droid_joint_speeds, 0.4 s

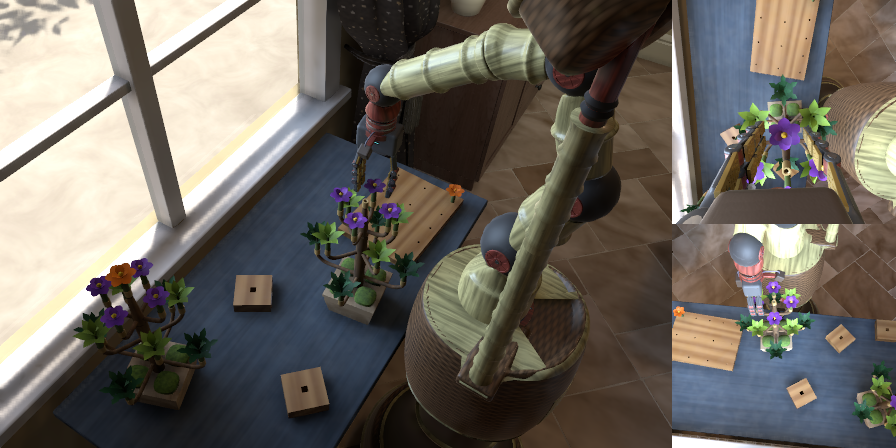R joints 8 -20 28 119 0 52 72, 382 -45 404, 0 0 -100, -98 -18 0, 61. Torso joints 248. Base. Camera -83 839 1390, 36 -56 -75, -82 -56 3

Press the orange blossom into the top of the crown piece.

[0.00, -0.01, -0.03, -0.01, 0.00, 0.05, 0.00, 0.54, 0.000, 0.000, 0.000, 0.000]
